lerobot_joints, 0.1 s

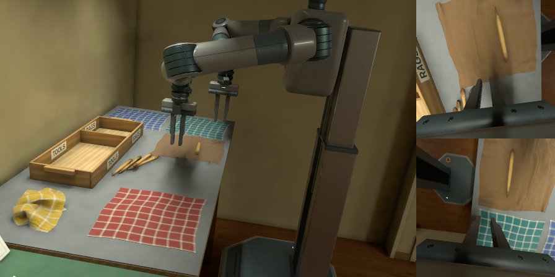R joints 85 39 -119 139 63 -73 16, 368 -172 98, 0 0 -100, 100 -1 0, 29. L joints 79 28 -107 110 72 -75 -7, 512 104 63, -1 3 -100, -100 5 1, 21. Torso joints 801. Base. Camera 253 1526 604, 9 -94 -34, -99 -13 10
{"right_j1.pos": 85.4, "right_j2.pos": 38.9, "right_j3.pos": -118.8, "right_j4.pos": 139.1, "right_j5.pos": 62.6, "right_j6.pos": -72.7, "right_j7.pos": 16.1, "right_grip.pos": 23, "left_j1.pos": 78.6, "left_j2.pos": 27.9, "left_j3.pos": -106.5, "left_j4.pos": 109.5, "left_j5.pos": 72.5, "left_j6.pos": -75.2, "left_j7.pos": -7.1, "left_grip.pos": 17, "t1.pos": 800.8, "forward.pos": 0.0, "left.pos": 0.0, "turn_left.pos": 0.0}

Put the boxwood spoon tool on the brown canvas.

{"right_j1.pos": 85.4, "right_j2.pos": 38.9, "right_j3.pos": -118.8, "right_j4.pos": 139.1, "right_j5.pos": 62.6, "right_j6.pos": -72.7, "right_j7.pos": 16.1, "right_grip.pos": 23, "left_j1.pos": 80.0, "left_j2.pos": 32.5, "left_j3.pos": -106.7, "left_j4.pos": 104.0, "left_j5.pos": 74.8, "left_j6.pos": -73.8, "left_j7.pos": -18.9, "left_grip.pos": 17, "t1.pos": 800.8, "forward.pos": 0.0, "left.pos": 0.0, "turn_left.pos": 0.0}
